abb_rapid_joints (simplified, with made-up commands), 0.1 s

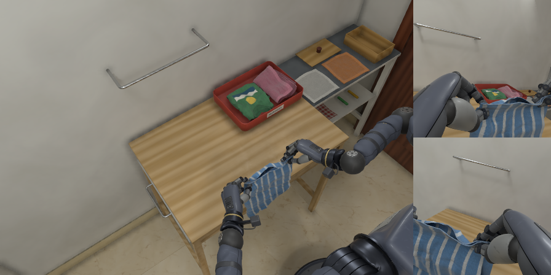R joints 67 25 -82 130 7 -81 101, 471 66 1078, 36 48 -80, 90 4 43, 0, tips 15 44 124, 22 54 127, 2 49 125, -13 47 122, -28 49 109. L joints -22 84 -1 125 46 8 73, 468 228 1076, 27 -82 -51, -90 -3 -43, 0, tips 14 -41 123, 17 -55 123, 7 -45 62, -10 -43 56, -22 -42 51. Torso joints 748. Base. Camera 44 551 2099, 53 -24 -81, -51 -86 -8
T_ROB_R: MoveAbsJ [66.6,25.3,-82.4,130.0,7.0,-81.1,101.0], v10, fine, tool0;
T_ROB_R: g_MoveTo 0.0;
T_ROB_R: Set_thumb [14.7,43.8,124.4];
T_ROB_R: Set_index [22.0,53.7,126.7];
T_ROB_R: Set_middle [1.9,49.0,125.1];
T_ROB_R: Set_ring [-12.6,46.7,121.9];
T_ROB_R: Set_little [-27.9,49.4,109.3];
T_ROB_L: MoveAbsJ [-22.3,83.7,-0.9,125.1,46.3,7.8,73.2], v10, fine, tool0;
T_ROB_L: g_MoveTo 0.0;
T_ROB_L: Set_thumb [13.7,-41.5,122.7];
T_ROB_L: Set_index [16.9,-55.4,123.4];
T_ROB_L: Set_middle [6.6,-44.8,62.5];
T_ROB_L: Set_ring [-10.1,-42.9,55.8];
T_ROB_L: Set_little [-22.0,-41.5,51.1];
Set_torso [747.7];
Set_base [0.0,0.0,0.0];

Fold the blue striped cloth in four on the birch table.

T_ROB_R: MoveAbsJ [68.5,24.9,-81.0,130.4,12.2,-82.6,101.2], v80, fine, tool0;
T_ROB_R: Set_thumb [21.6,86.6,97.5];
T_ROB_R: Set_index [17.9,25.7,112.2];
T_ROB_R: Set_middle [5.5,36.8,117.9];
T_ROB_L: MoveAbsJ [-38.7,86.6,15.9,126.1,44.9,7.6,79.4], v800, fine, tool0;
T_ROB_L: Set_thumb [21.1,-78.2,100.4];
T_ROB_L: Set_index [23.8,-22.1,102.4];
T_ROB_L: Set_middle [6.5,-44.8,62.4];
T_ROB_L: Set_ring [-10.2,-43.1,55.5];
T_ROB_L: Set_little [-21.6,-41.5,51.1];
